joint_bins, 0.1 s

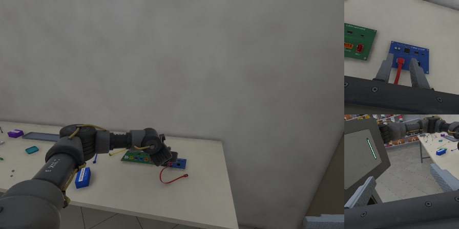R joints 55 36 -30 119 -62 45 -109, 373 -81 306, -47 88 -10, 88 47 2, 110. L joints 85 52 -97 93 -50 -47 -39, 688 444 72, 70 30 -65, 39 -92 0, 34. Torso joints 684. Base. Camera 127 51 597, 77 51 -38, 55 -83 0

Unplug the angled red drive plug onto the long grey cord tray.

128 128 128 128 128 128 128 255 125 125 127 120 136 131 122 78 128 128 128 128
